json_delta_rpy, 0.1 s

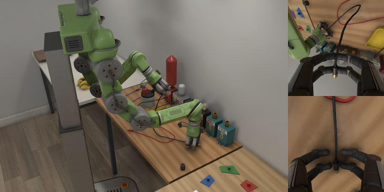R 512 -170 -4, 1 0 -100, 64 77 1, 23, tips 19 -21 129, 18 18 129, -18 18 129, -18 -18 129. L 419 10 255, 55 -30 -78, -11 90 -42, 0, tips 18 8 129, 18 -6 130, -18 -12 129, -18 10 128. Base. Camera -49 -1303 1061, 22 83 -51, 96 -28 -5

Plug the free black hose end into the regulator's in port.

{"right": {"position": {"x": -0.4, "y": -0.3, "z": 0.2}, "grip": 0.07, "thumb": {"thumb_x": 0.1, "thumb_y": 1.7, "thumb_z": -0.7}, "index": {"index_x": 0.0, "index_y": -2.8, "index_z": -1.1}, "middle": {"middle_x": 0.0, "middle_y": -2.8, "middle_z": -1.1}, "ring": {"ring_x": 0.0, "ring_y": 2.8, "ring_z": -1.1}}}
